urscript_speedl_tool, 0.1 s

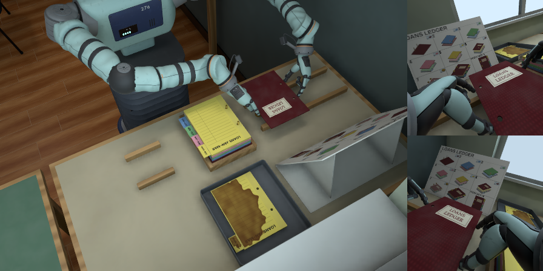R 125 944 764, 45 86 22, 43 0 -90, 45, tips 7 1 104, 10 80 105, 5 37 61. L 272 942 841, -43 87 -23, -48 0 88, 47, tips 11 1 104, 13 -80 105, 5 -37 63. Base. Camera 1809, -4 83 56, 100 5 0

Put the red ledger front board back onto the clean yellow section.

speedl(in_tool([-0.132, 0.003, -0.175, 0.00, 0.00, 0.00]), a=5) # right
rq_move(117) # right
set_thumb([0.000, 0.000, 0.000]) # right
set_index([0.000, 0.000, 0.000]) # right
set_middle([0.000, 0.000, 0.000]) # right
speedl(in_tool([0.216, 0.007, 0.026, -0.01, -0.03, 0.01]), a=5) # left
rq_move(156) # left
set_thumb([0.013, 0.005, -0.002]) # left
set_index([0.000, 0.000, 0.000]) # left
set_middle([0.000, 0.000, 0.000]) # left
set_base([0.000, 0.000, 0.00])
